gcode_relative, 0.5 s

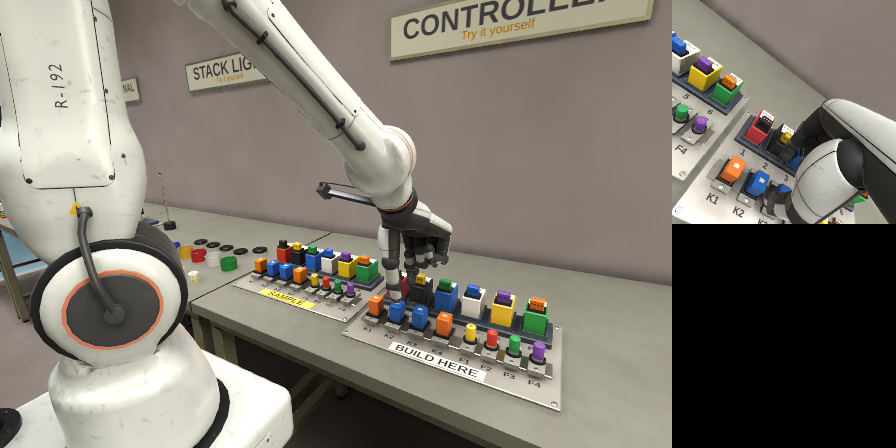R 485 -149 851, 1 0 -100, 100 -6 1, 28, tips 21 32 176, 21 102 178, 9 62 100, -14 58 89, -31 56 80. Base. Camera -85 -353 1150, 82 51 -28, 52 -85 -4

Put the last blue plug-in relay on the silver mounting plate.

G91 G1 X10.8 Y-31.9 Z90.2 A-0.1 B0.4 C-0.1 S28.3
M100 (middle) 0.3 -0.6 3.9
M100 (ring) 0.2 -0.8 4.1
M100 (little) 0.3 0.5 3.1
